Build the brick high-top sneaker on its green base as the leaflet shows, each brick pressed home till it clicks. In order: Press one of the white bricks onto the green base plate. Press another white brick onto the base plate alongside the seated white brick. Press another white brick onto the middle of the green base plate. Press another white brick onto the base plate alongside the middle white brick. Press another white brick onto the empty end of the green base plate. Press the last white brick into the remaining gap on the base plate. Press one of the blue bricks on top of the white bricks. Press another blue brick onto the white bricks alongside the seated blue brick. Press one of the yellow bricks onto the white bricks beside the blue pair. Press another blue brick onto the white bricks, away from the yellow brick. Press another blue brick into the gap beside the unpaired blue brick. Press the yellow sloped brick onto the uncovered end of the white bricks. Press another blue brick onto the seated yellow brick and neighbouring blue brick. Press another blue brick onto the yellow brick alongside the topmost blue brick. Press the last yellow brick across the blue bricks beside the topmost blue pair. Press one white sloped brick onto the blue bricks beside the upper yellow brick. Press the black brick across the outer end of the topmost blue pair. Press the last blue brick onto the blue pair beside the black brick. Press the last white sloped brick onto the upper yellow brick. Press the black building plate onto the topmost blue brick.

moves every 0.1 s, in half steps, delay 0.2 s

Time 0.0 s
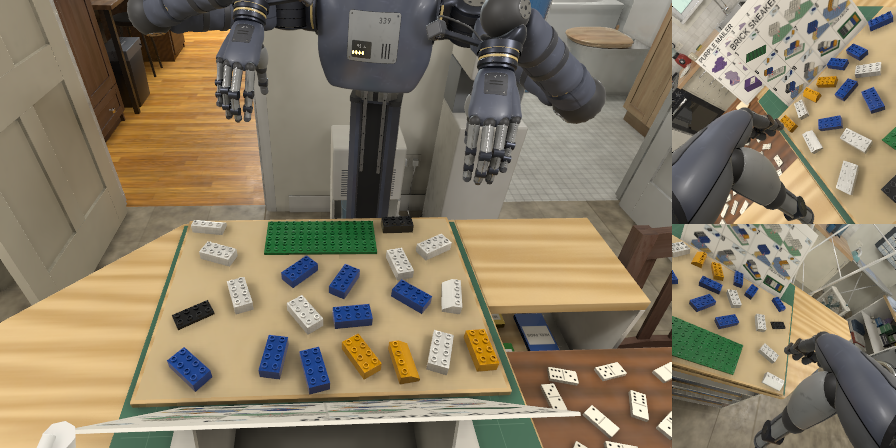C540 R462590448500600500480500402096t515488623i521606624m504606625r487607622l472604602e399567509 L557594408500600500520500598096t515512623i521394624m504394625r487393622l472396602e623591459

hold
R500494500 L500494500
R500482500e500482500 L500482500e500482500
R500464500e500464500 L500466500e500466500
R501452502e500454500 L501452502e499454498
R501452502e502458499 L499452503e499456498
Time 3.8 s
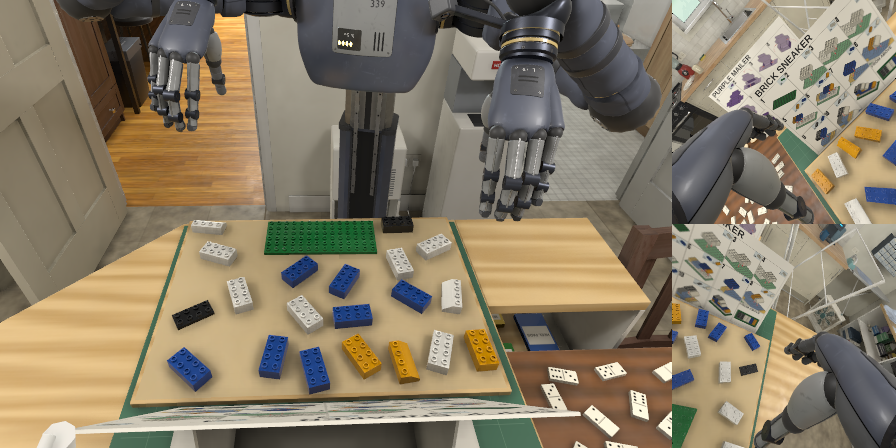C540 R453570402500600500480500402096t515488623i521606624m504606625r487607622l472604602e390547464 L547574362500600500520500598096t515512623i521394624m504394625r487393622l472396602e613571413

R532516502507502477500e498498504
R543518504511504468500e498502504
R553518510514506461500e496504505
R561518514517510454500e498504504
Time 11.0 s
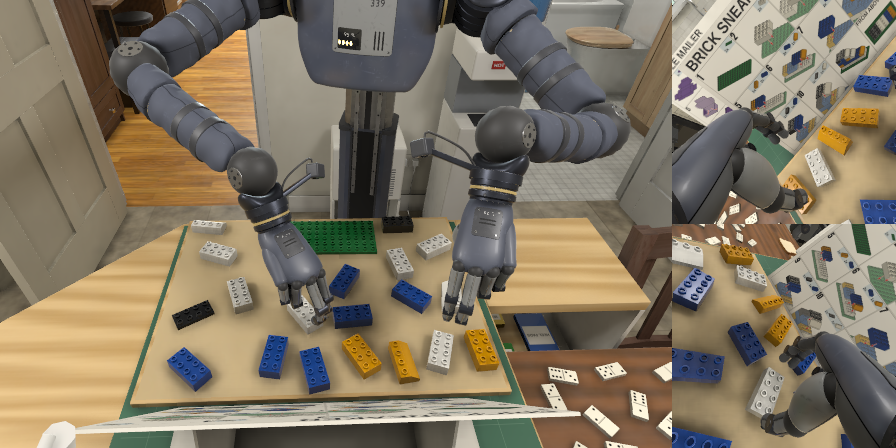C540 R489637368500600500561500421070t515505625i524590625m506590625r490540566l478539560e416572439 L544619353500600500528500596069t515494625i523410625m507410625r490460566l478461559e615590422

L499552494
L498528497
hold
L500500500
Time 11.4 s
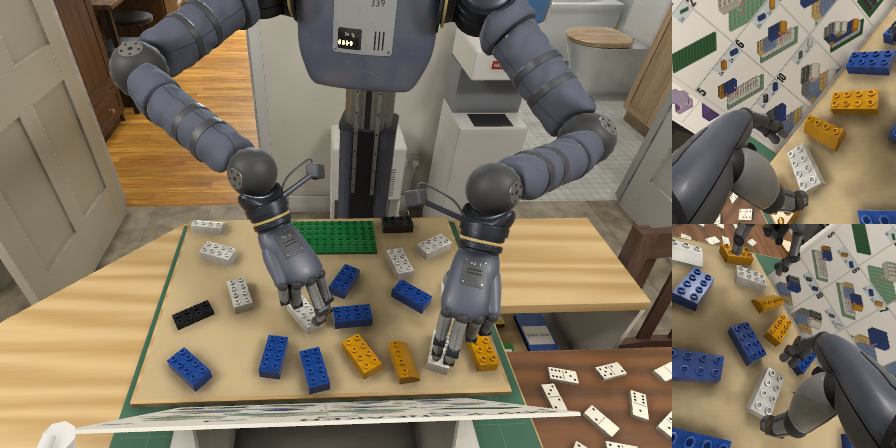C540 R489638368500600500561500420071t515504624i524590625m506590625r490540566l478539560e416572439 L543636350500600501531499595070t515496624i523410625m507410625r490460566l479461559e613595425

hold
hold
L500506500
L500516500
L500524500
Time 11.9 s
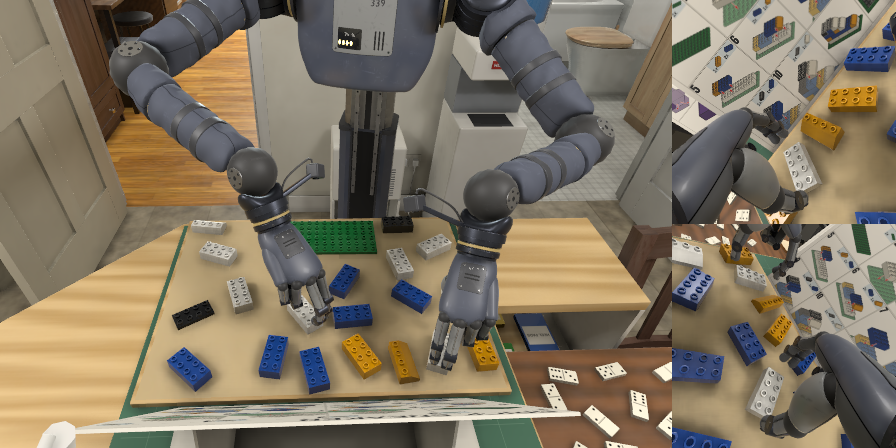C540 R489637368500600500561500420071t515504624i524590625m506590625r490540566l478539560e416572439 L543637350500600500531500595070t515496624i523410625m507410625r490460566l479461559e613596425

L500530500498500501500
L500528500
L500520500
L500510500
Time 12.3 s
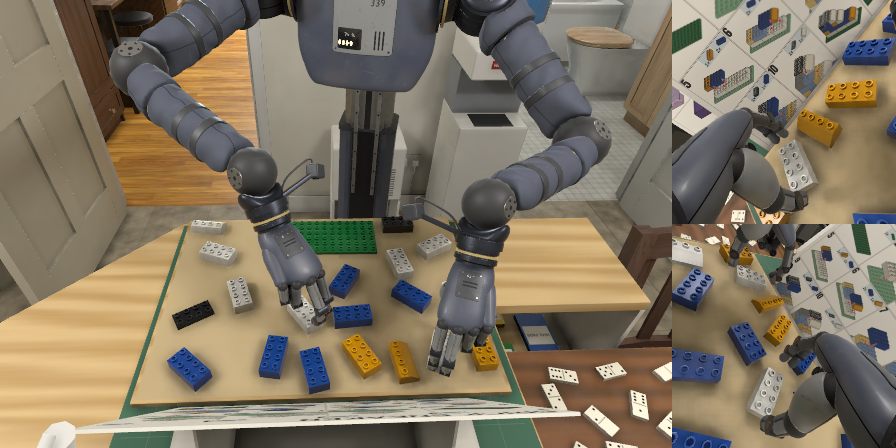C540 R489637368500600500561500420071t515504624i524590625m506590625r490540566l478539560e416572439 L543642350500600500531500595070t515496624i523410625m507410625r490460566l479461559e612597426

hold
hold
Lt500499500i500501500m500501500
Lt500495500i500505500m500505500
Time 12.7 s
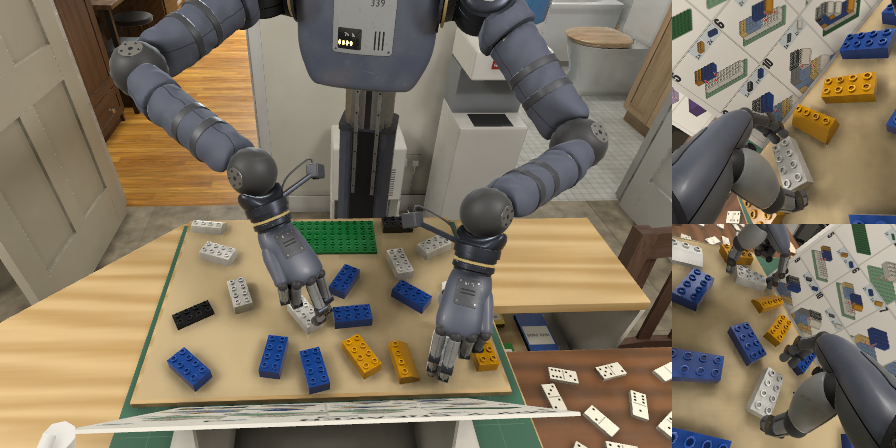C540 R489637368500600500561500420071t515504624i524590625m506590625r490540566l478539560e416572439 L543645350500600499531501595070t515496624i523410625m507410625r490460566l479461559e612599427

hold
Lt500495500i500505500m500505500
Lt500496500i500505500m500505500
Lt500501500i500505500m499500500
Lt500490500m500504499
Lt501474497i499510500m500511498r500500497l500500498
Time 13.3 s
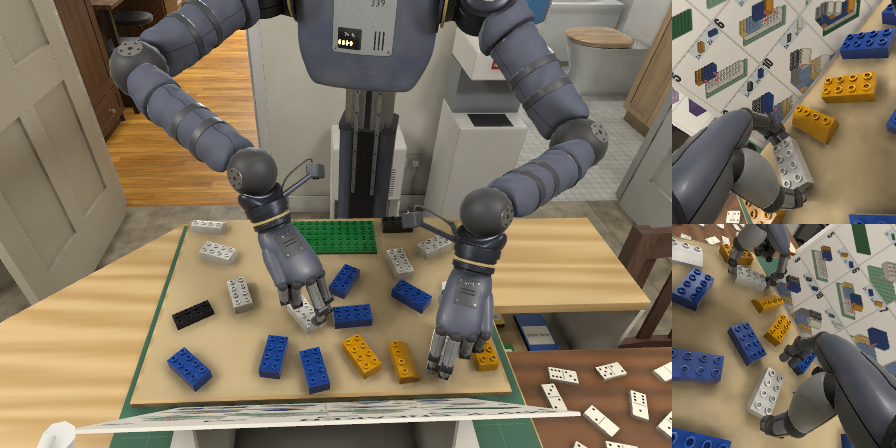C540 R489637368500600500561500420071t515504624i524590625m506590625r490540566l478539560e416572439 L543645350500600499531501595061t515492624i524416625m507416625r490460566l479461559e612599427

Lt503459491i499517498m500518496
L497490502t503459490i499520497m499519495r500500497l501500497
L496472505500502500500t503459489i498522496m499521495r500500497
L488460522499512498500m499522495l501499498
